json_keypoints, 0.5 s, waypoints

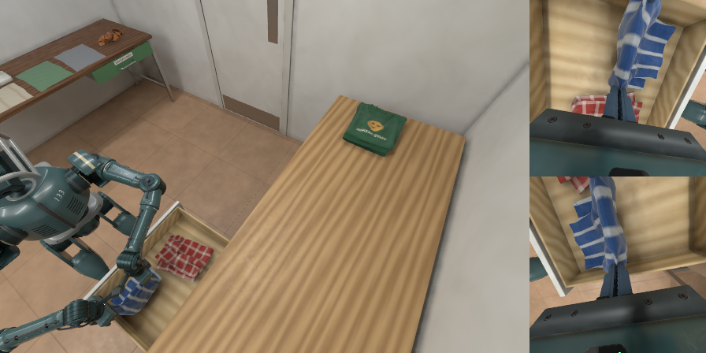R 490 -122 838, -5 14 -99, 100 0 -5, 3. L 493 17 837, -5 -15 -99, -100 -1 5, 4. Base. Camera 1070 137 1902, -35 46 -82, 82 56 -4
{"right": {"points": [495.9, -139.4, 956.1, 478.0, -122.4, 838.1, 501.3, -122.3, 836.9]}, "left": {"points": [499.2, 34.6, 955.2, 481.7, 17.1, 837.2, 505.2, 17.3, 836.1]}, "base": [0.0, 0.0, 0.000]}

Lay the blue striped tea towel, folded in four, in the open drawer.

{"right": {"points": [571.8, -137.6, 895.0, 555.7, -121.0, 776.7, 578.4, -120.9, 775.8]}, "left": {"points": [575.1, 35.1, 896.2, 561.6, 17.7, 777.8, 582.4, 18.1, 777.2]}, "base": [0.2, -0.1, 0.000]}
